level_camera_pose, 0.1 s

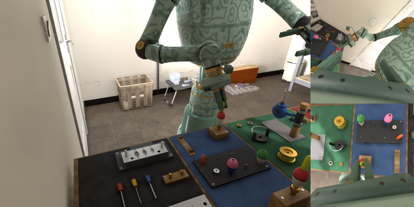R 255 374 684, 26 89 -37, -82 0 -58, 11. L 525 165 802, -98 20 -3, -12 -42 90, 110. Base. Camera 1337, -1 47 89, 100 1 0
R564593421526589463418500442011 L631541450402520497488458590110 B500500500

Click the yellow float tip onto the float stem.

R564596421526590464418500442000
